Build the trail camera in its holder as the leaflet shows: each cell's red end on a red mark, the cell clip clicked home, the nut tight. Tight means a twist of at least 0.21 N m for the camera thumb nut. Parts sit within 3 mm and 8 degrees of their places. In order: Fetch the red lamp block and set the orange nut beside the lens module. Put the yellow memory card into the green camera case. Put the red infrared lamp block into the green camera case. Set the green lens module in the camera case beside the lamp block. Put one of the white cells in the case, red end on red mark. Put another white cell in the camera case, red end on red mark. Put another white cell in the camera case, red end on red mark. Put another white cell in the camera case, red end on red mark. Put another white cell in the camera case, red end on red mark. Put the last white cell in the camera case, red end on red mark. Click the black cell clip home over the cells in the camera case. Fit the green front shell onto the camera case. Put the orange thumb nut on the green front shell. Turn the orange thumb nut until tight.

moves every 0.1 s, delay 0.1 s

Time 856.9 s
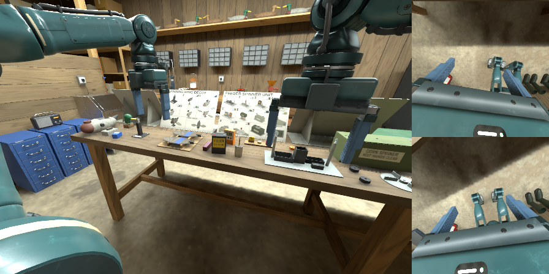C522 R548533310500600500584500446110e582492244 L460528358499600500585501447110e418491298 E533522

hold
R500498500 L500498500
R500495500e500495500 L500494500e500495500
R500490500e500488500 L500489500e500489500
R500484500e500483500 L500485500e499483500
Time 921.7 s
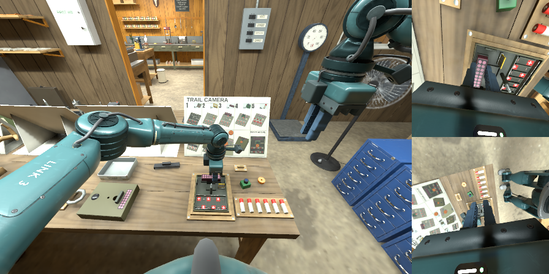C537 R562551317500600500498500400014e618508269 L508626344501600500500500400021e448545309 E500537

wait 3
L500500500500500500510
L500500500500500500507
hold
hold
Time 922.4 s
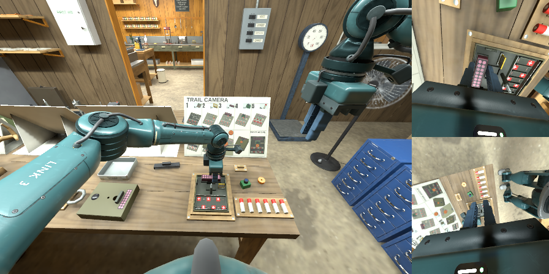C537 R562551317500600500498500400014e618508269 L508626345501600500500500400028e448545309 E500537

L500497500
L500491500
L500481500e498485501
L500469500
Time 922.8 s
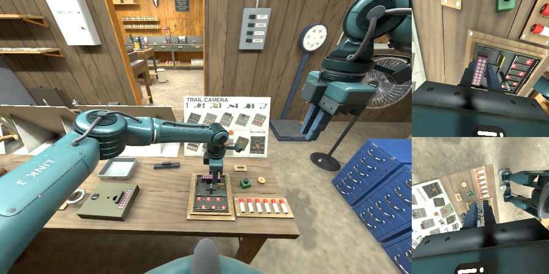C537 R562551317500600500498500400014e618508269 L508624344501600500500500400028e447544309 E500537

L499458500
L498451499
L493449497e488469497
L484450494
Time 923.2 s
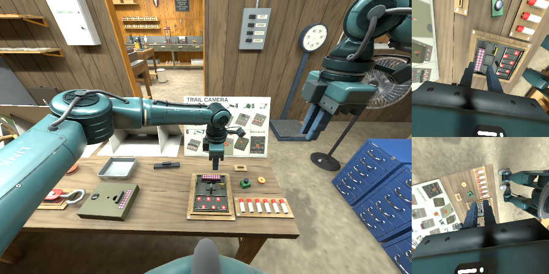C537 R562551317500600500498500400014e618508269 L507604344502600500500500400028e444534309 E500537

R498503501500501500513 L473455490
R496508504500504500500 L462463486500499501500
R492518510500508500500 L456467483e456478486
R488529516500513500500 L453470482e454480482
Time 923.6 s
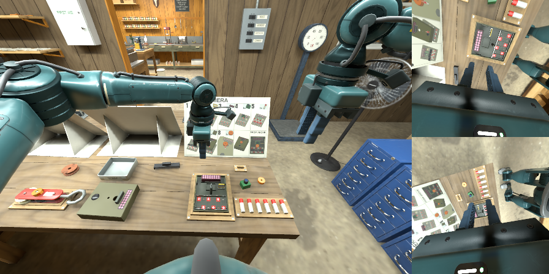C537 R560554319500600500494500400027e617508270 L494585339501600501501501400028e431522305 E500537

R484538520500518500500 L452471482499500501500e454484479
R481543522500520500500 L452471482e457487477
R481545524500521500500 L452471482e458490474
R481545525500522500500 L452471482500500501500e461492472
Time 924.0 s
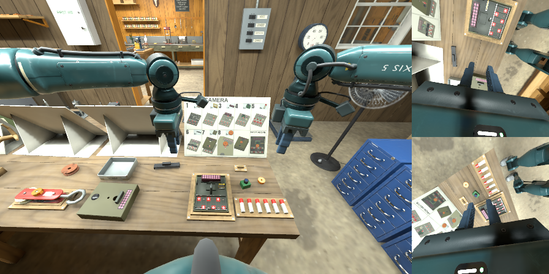C537 R553572328500600499467499406027e612510279 L474572330501600500501500400028e411514296 E500537

R481546524501522500500 L453471482e463494470
R482548522501522500500 L453470482499500501500e465498469
R485550518501518501500 L456472483e470499470
R489552513501511501500 L461476485
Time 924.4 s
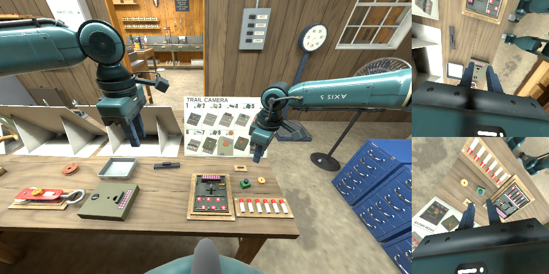C537 R545593337501600499438499421027e601515291 L453559322501600501500501400028e393512282 E500537

R494551508501505500500 L471482489
R498548504 L481489493
R500539501 L490494497
R500526500 L496498499500500501500
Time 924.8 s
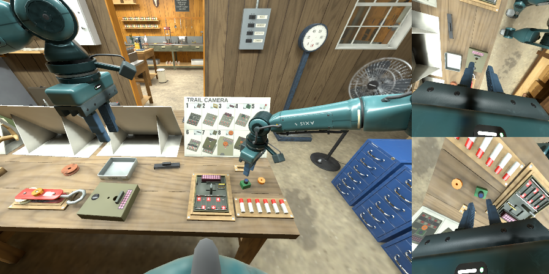C537 R543615340501600499433500426027e596526298 L442552317501600500500500400028e385513273 E500537

R500514500 L499500500500499501500
hold
hold
hold
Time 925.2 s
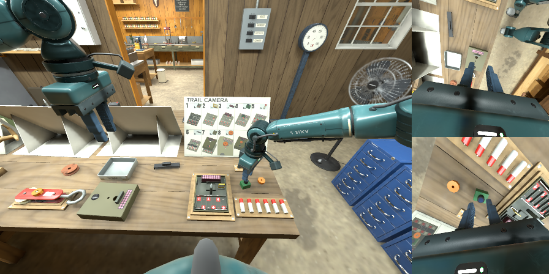C537 R543620340500600500433500426027e594530300 L441552317500600500501500400028e385513272 E500537

hold
R500500500
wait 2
R500504499
R501509498
R501513498
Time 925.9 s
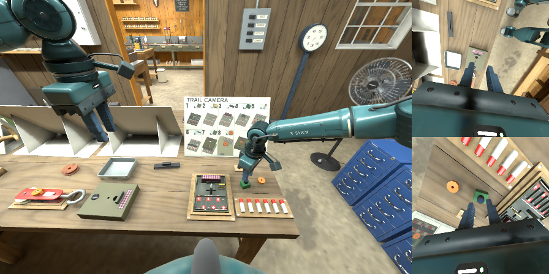C537 R543621340500600500433500426027e595530300 L441552317500600500501500400028e385513273 E500537

R500515499e496506503
R499514499500500501500e496506503
R500510500e497503502
R500505500e499503501
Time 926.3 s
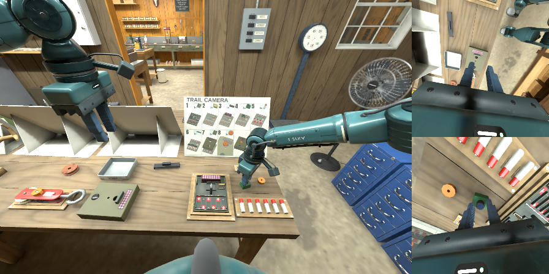C537 R543627339500600500433500426027e594532300 L441552317500600500501500400028e385513272 E500537

R500501500
hold
hold
R500500500500500500481
hold
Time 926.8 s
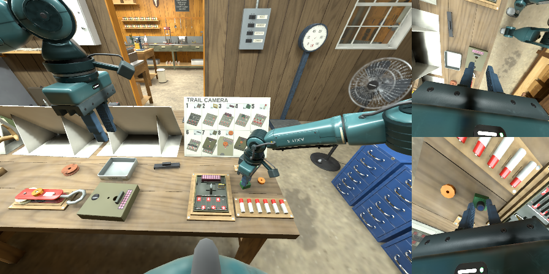C537 R543628340500600500433500426027e593533301 L441552317500600500501500400028e385513273 E500537

hold
hold
hold
hold
R500495500
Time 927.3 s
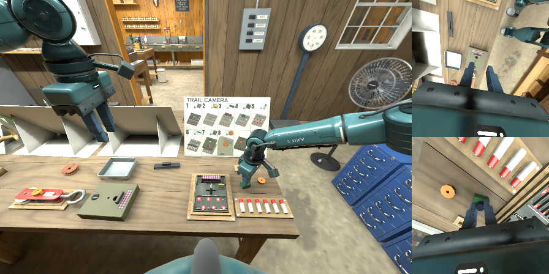C537 R543628340500600500433500426017e593533301 L441552317500600500501500400028e385513273 E500537

R500487500
R500476500
R499466500
R496458500
